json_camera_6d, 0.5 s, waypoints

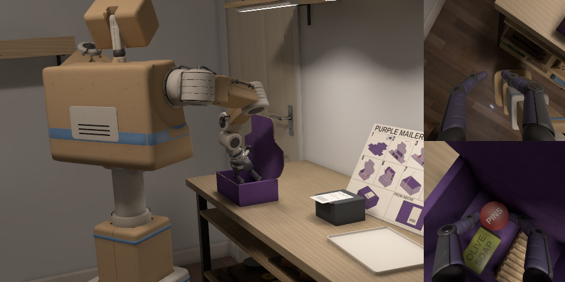R 151 173 2170, 37 76 54, 78 8 -63, 47, tips 0 -32 145, 0 32 146. L -276 40 2181, 25 85 46, 83 6 -55, 24, tips 0 21 146, 0 -20 147. Base. Camera 1458, -6 -98 -19
{"right": {"position": [0.151, 0.173, 2.170], "rotation": [0.514, -0.651, 0.559, 0.776, 0.075, -0.626], "gripper": 0.047, "thumb": [0.000, -0.032, 0.145], "index": [0.000, 0.032, 0.146]}, "left": {"position": [-0.276, 0.040, 2.181], "rotation": [0.499, -0.522, 0.691, 0.830, 0.060, -0.554], "gripper": 0.024, "thumb": [0.000, 0.021, 0.146], "index": [0.000, -0.020, 0.147]}, "base": [0.000, 0.000, 0.000]}

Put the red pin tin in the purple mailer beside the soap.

{"right": {"position": [0.152, 0.174, 2.171], "rotation": [0.513, -0.652, 0.559, 0.777, 0.075, -0.625], "gripper": 0.056, "thumb": [0.000, -0.037, 0.146], "index": [0.000, 0.036, 0.146]}, "left": {"position": [-0.276, 0.040, 2.181], "rotation": [0.499, -0.522, 0.692, 0.830, 0.059, -0.554], "gripper": 0.024, "thumb": [0.000, 0.020, 0.146], "index": [0.000, -0.020, 0.147]}, "base": [0.000, 0.000, 0.000]}
